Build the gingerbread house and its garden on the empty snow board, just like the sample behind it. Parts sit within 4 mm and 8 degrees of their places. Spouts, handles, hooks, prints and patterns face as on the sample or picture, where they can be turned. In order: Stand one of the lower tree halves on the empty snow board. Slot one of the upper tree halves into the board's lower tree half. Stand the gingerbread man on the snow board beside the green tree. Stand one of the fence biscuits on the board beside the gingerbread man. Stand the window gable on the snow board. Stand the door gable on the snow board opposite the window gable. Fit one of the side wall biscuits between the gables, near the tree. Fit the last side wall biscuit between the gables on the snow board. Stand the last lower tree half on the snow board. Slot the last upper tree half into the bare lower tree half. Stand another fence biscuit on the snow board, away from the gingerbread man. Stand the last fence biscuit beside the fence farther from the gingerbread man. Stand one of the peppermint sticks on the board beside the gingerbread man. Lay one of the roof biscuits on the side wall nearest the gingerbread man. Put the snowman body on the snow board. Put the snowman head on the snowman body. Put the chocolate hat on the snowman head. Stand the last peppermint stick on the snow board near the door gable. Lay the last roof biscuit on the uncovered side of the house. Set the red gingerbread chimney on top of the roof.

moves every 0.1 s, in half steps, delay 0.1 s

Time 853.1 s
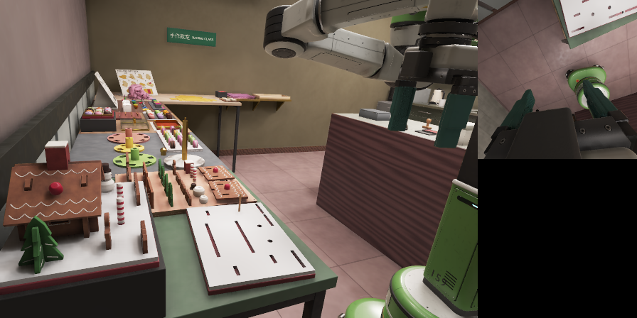C519 R575524357500600500487500599094e530483428

hold
R500494500
R500482500e500484500
R500466500e500468500
R500452500e500454500
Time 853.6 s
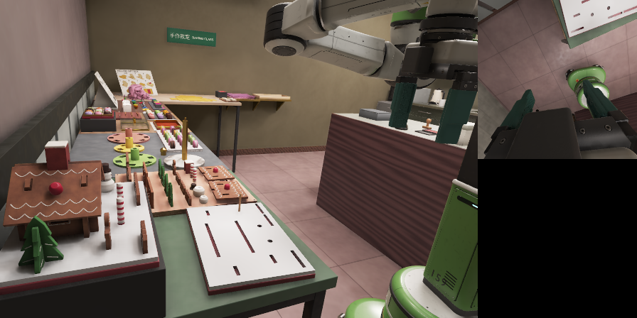C519 R575522356500600500487500599094e530482428

R500448500e500450500
R500450500e500450500
R502450500e500452500
R500452500e500454500
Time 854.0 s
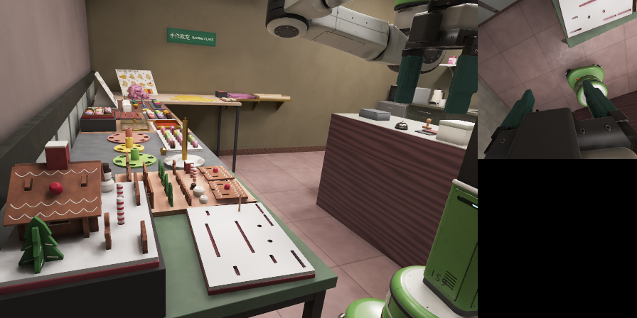C519 R575511356500600500487500599094e530472428

R500454502e500456500
R500456502e500456500
R500462500e500460500
R500476500e498470500
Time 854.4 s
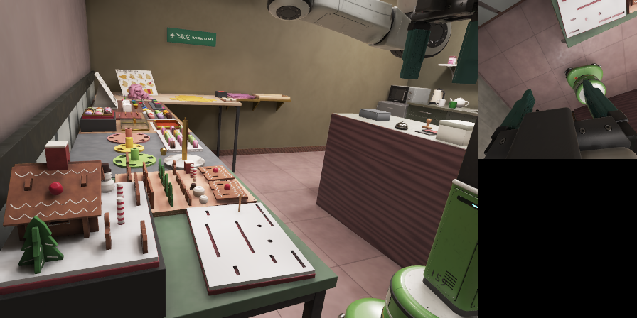C519 R575501357500600500487500599094e530460428

hold
hold
hold
hold
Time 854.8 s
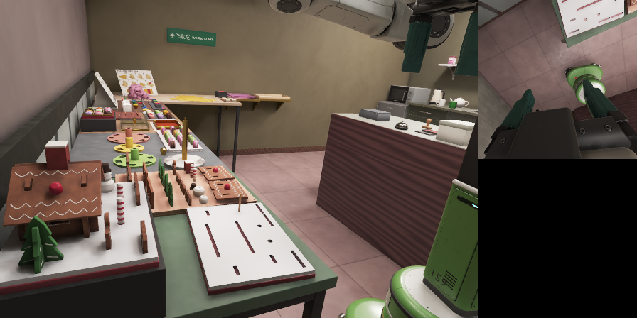C519 R575500357500600500487500599094e530459428

hold
hold
B502497501
B505489504
B510480508
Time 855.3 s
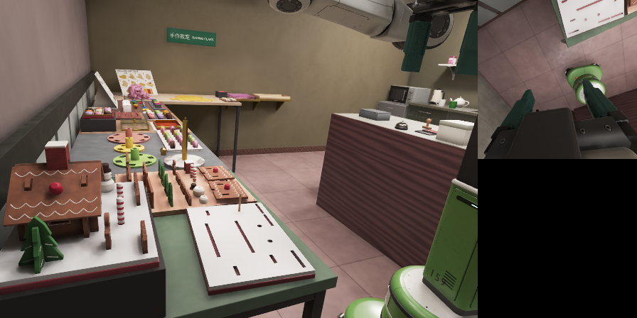C519 R574500357500600500487500599094e529459429

R500498502 B514472511
B518464513
B522457516
B525451519
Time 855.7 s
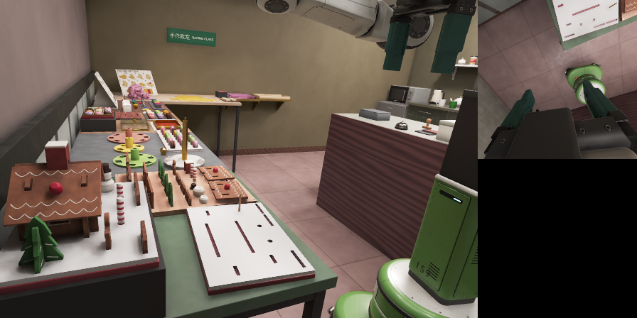C519 R570500365500600500484500599094e524458434

B528447521
B529443522
B530441522
B531440523
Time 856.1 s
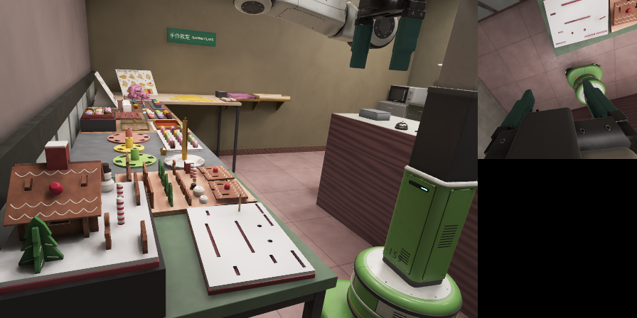C519 R559500381500600500477500597094e507458447

B532440523
B531441522
B528445521
B526449520
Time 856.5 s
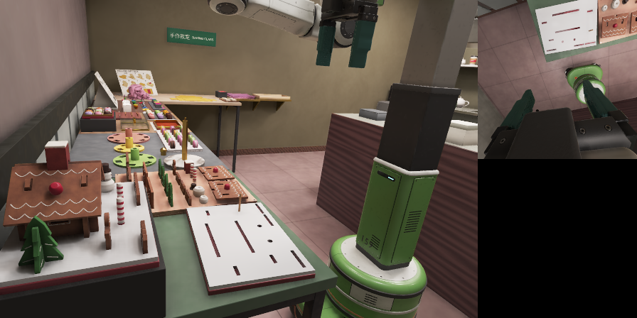C519 R548500395500600500470500595094e492458457

B523455517
B520461515
B516468512
B512477509
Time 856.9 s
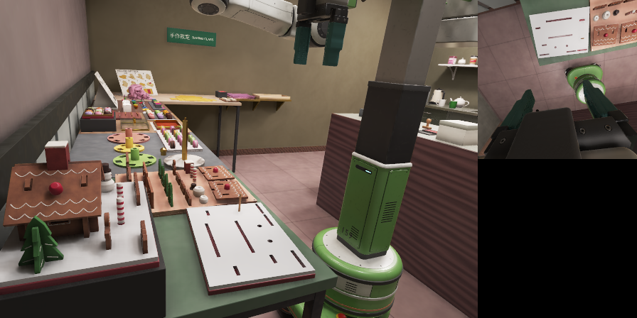C519 R541500403500600500466500594094e483458462

B507486505
B503494502
hold
hold
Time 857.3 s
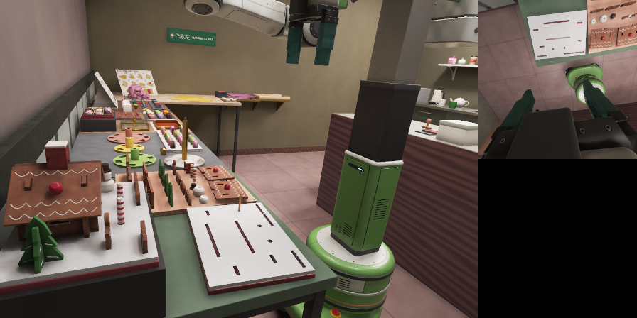C519 R539500405500600500465500594094e478459464

R489492505500506500500e494478518
R476490512500514500460e490458535
R458516522500526500460e481478552
R445550527500534500460
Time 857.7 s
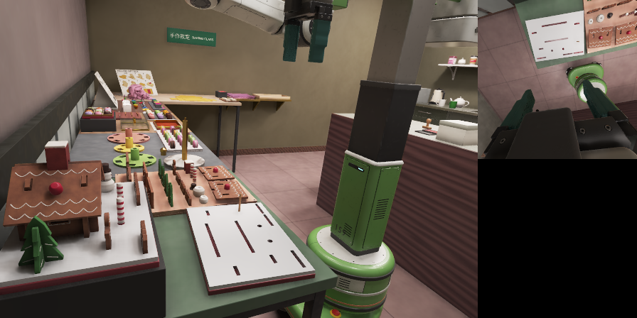C519 R534500408500600500474500597094e476454471

R437566531500536500500
R437568531500536500460
R438568533500538500460
R435568531500538500460
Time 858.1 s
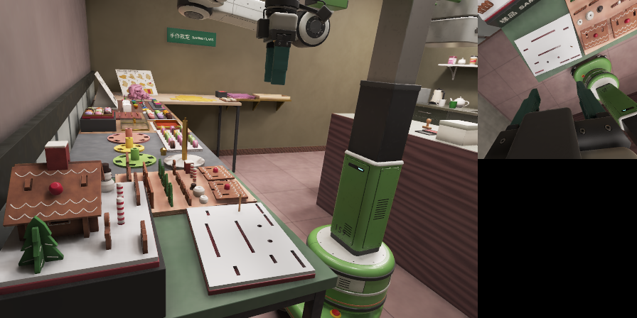C519 R521514414500600500501500600062e471463484

R437568531500538500460
R437568531500536502468
R437568531500536502500
R437568531500538500500e494536563
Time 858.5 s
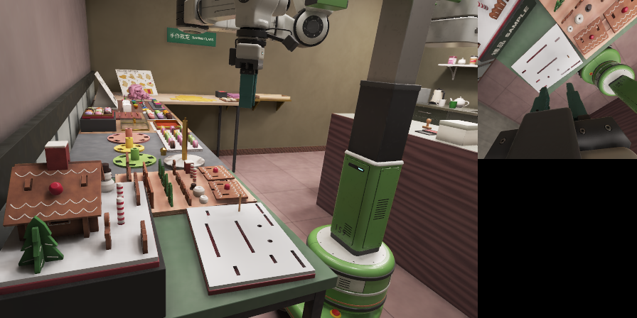C519 R509527420500600500524500597030e468470494

R435568531500538500500
R437568531498538500500
R437568531499538502500
R437568531500538502500
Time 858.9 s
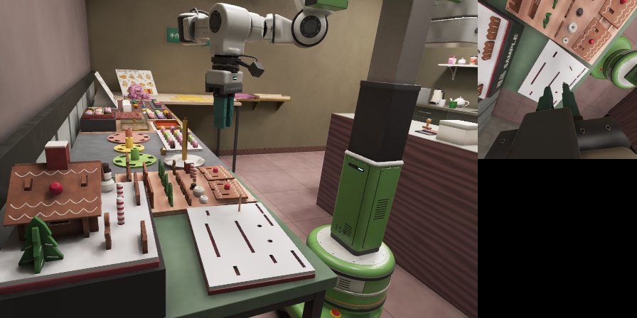C519 R494544427500600500553500585021e468481509

R437568531500536500500e509536545
R437568531500536500500
R435568531500538500500
R437568531500538502500
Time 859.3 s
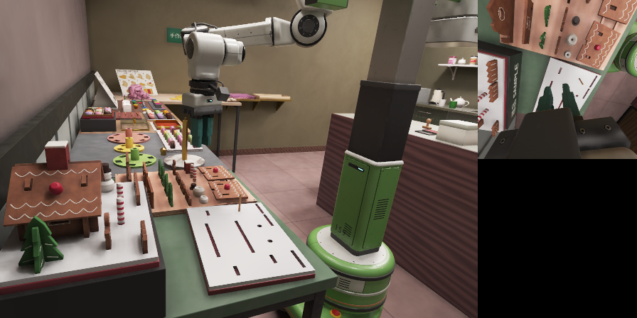C519 R480558433501600500574499567021e470489518

R437568531500538502500e514538532
R437568531500536500500e515536527
R437570531498536500500e516538523
R445572527500532502500e516540517
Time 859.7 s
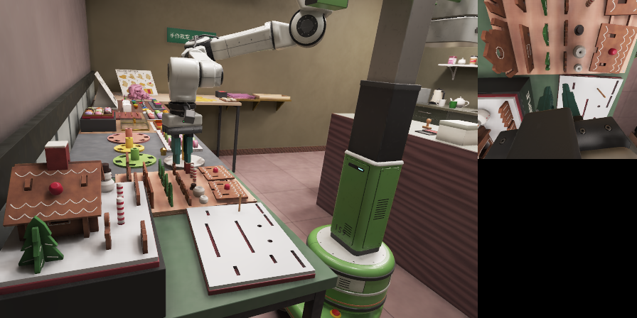C519 R467573440501600500589499545021e473497524

R463566519500522502500e514536505
R483552508e510528500
R495530503500504500500
hold
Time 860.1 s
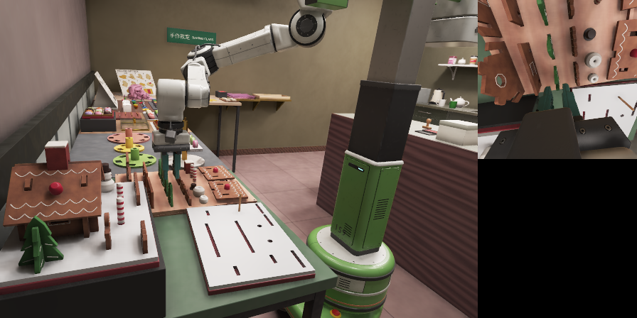C519 R462584443500600500594499535021e476504524

hold
hold
hold
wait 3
R500516500
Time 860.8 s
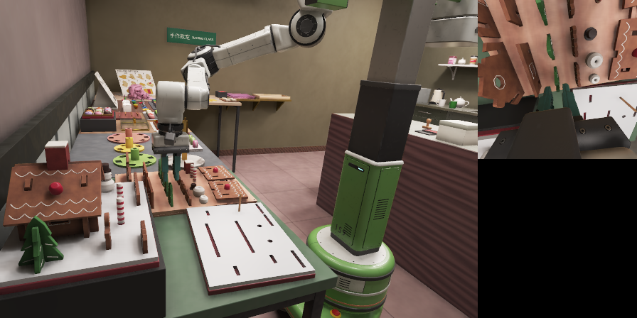C519 R462584442500600500594500535021e476504524

R500534500
R502542500
R500540500
R500524500e503508497
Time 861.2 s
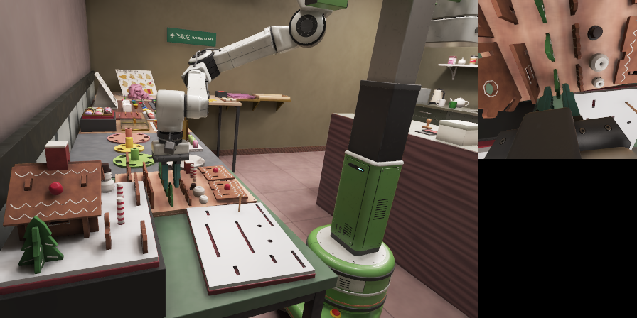C519 R462591442500600500594499535021e477507523

hold
R500500500
R502500500498500500487
hold
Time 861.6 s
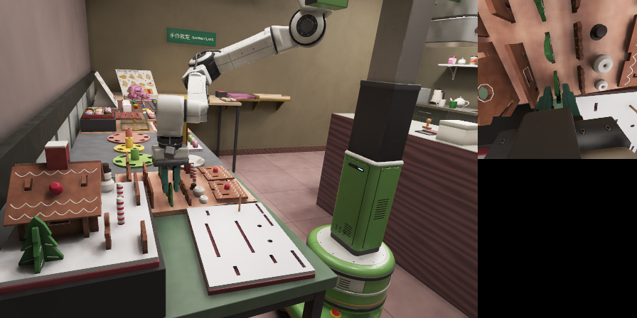C519 R462593442500600500594500535021e477508522

hold
R500500500
hold
hold
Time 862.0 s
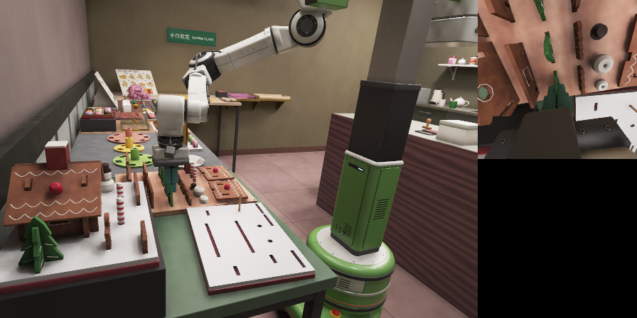C519 R462593442500600499594500535007e477508523

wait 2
R502478500
R504456493
R521452468e487480478
R541464437500502500500e489494451
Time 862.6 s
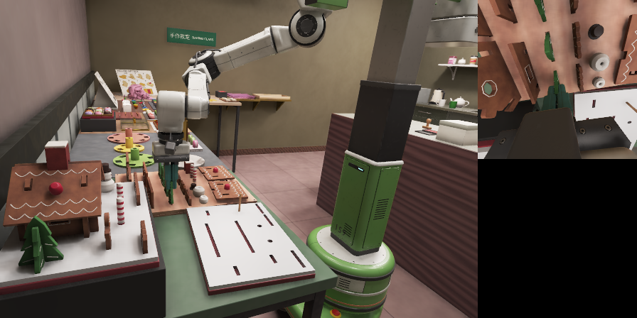C519 R462589442500600499594500535007e477507524

R555478417e511546434
R559488408500504500500e540596427
R559494410e557610419
R559496410500504500500e563596411
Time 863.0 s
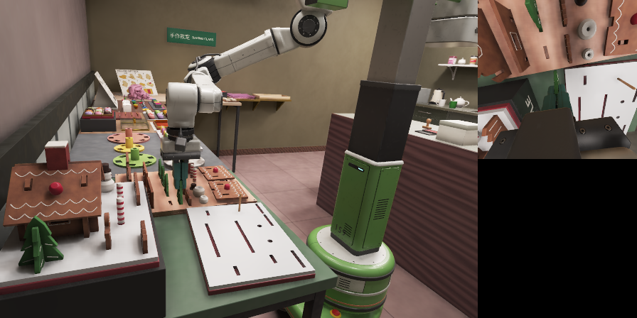C519 R472584426500600499594500534007e479515512

R559496410e565578407
R559496410500504502500e564562405
R559494410e564548405
R559494410498502500500e564536405
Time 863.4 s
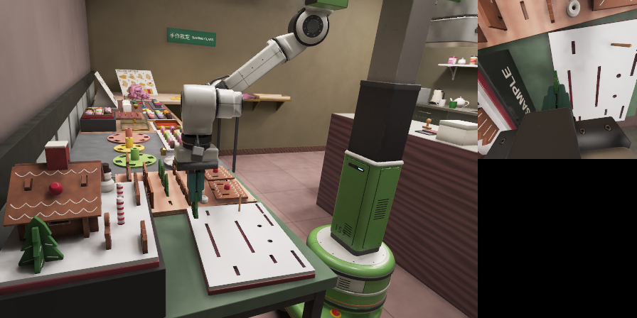C519 R485583407500600500595500531007e492532492

R559496410498502500500e565524407
R559496410500504500500e565514407
R561494408e565504407
R559496410498502500500e562496412
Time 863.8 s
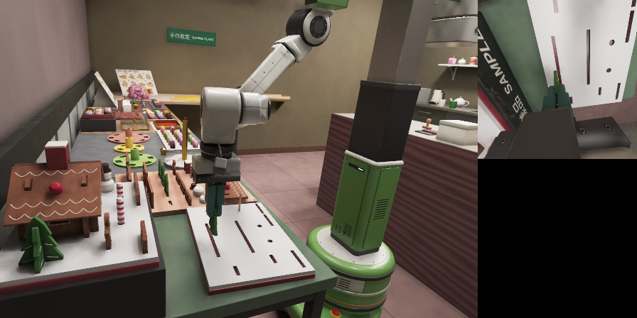C519 R497582389501600500596499529007e506537472

R554506422498502500500e555492426
R542516435e546490442
R523530460499502502500
R509538484
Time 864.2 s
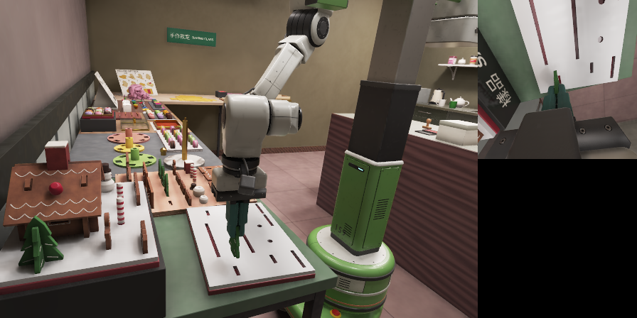C519 R509584371501600500596499528007e519535455

R501528498
hold
hold
hold
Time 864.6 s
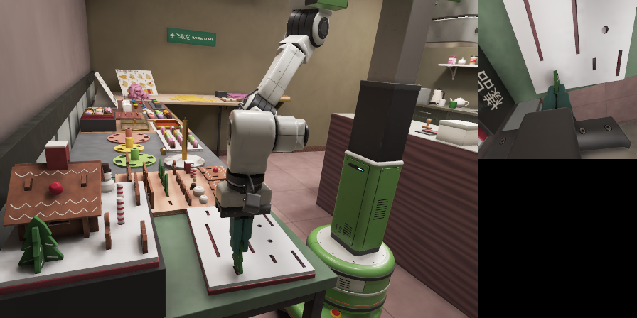C519 R509589370500600500596500527007e520536455

hold
R500502502
R499506502
R499508502
R500508502
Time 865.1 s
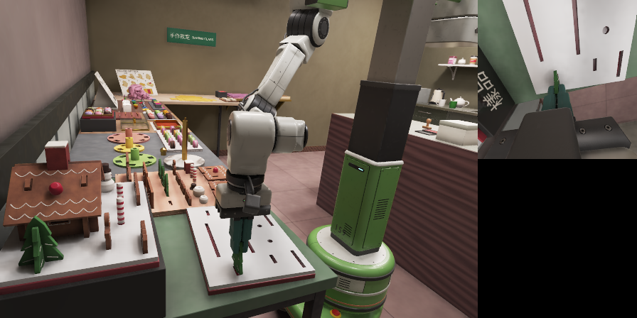C519 R509589370500600499596500527007e520536455

R500508500
R500508500
R500506500
R500506502
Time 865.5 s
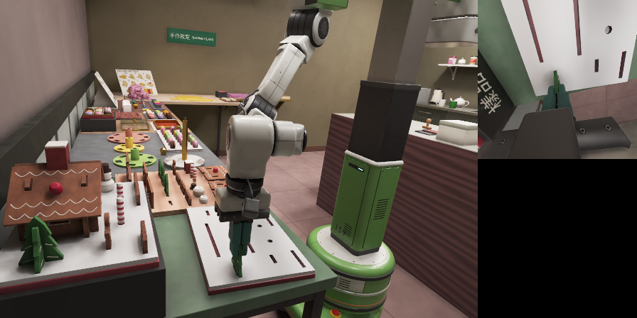C519 R509591370500600499596500527007e520537455

hold
hold
R500500500
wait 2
R500498500500500500514
hold
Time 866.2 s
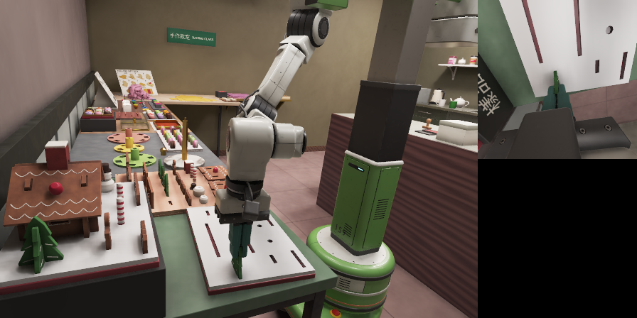C519 R509592370500600499596500527007e520537455

hold
hold
hold
hold
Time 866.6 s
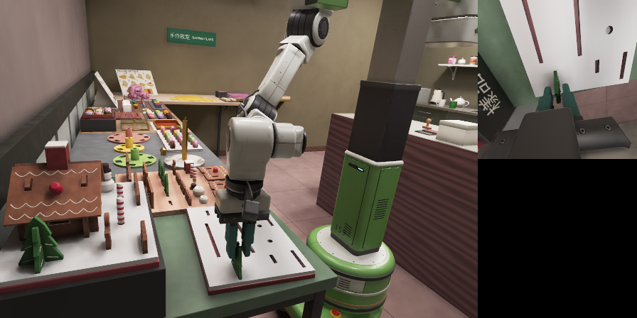C519 R509592370500600499596500527021e520537455

R500496500
R500476500
R497454505
R484446528
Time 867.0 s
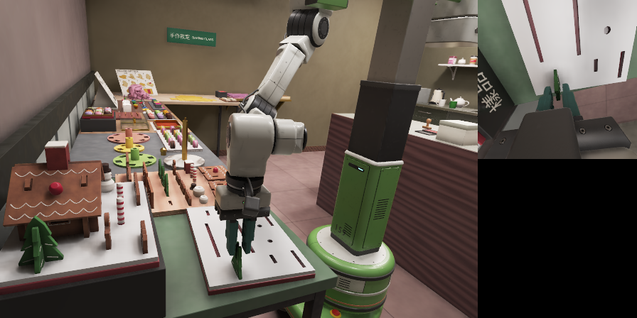C519 R509589370500600499596500527021e520537455

R468452557500498500500
R453468579e478528563
R445486591502498500500e481530570
R443496598502498500500e490532572
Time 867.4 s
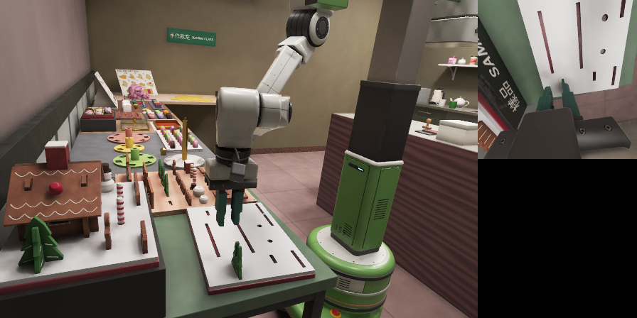C519 R500580385500600499596501528021e516542467

R445496597502496500500e498532570
R445496597e501528566
R442496596502498500500e495522567
R442496596502498500500e478510575
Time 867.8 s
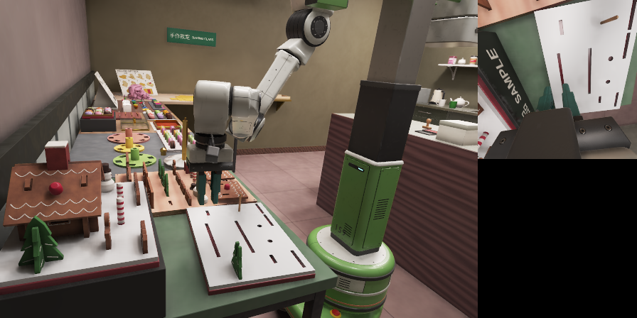C519 R490580403500600499595500530021e516547478

R443496598502496500500e468502583
R443496598e471496585
R442496596500498500500e477496579
R442496596500498500500e485496575
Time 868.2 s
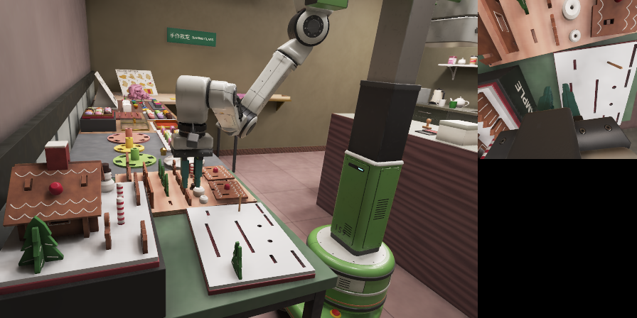C519 R476579426500600499595500532021e510548499

R442496596502498500500e490496570
R442494596502498500500e492494563
R444496595502496500500e498496560
R444498595e493488565
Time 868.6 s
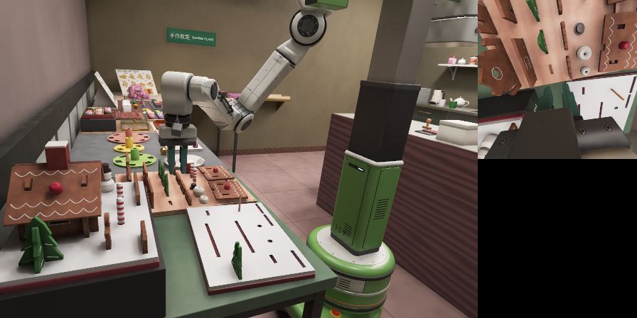C519 R465578443500600500594500533021e508547510

R447502588500498500500e481474576
R462520564e482474566
R481536533e497490538
R494528512
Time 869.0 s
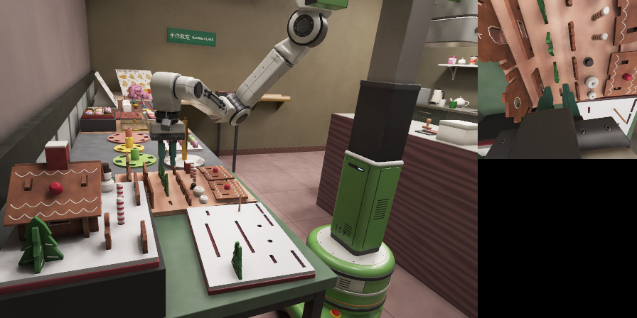C519 R456582459500600500594500535021e506543525

R499510502
hold
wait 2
R500510500
R500522500
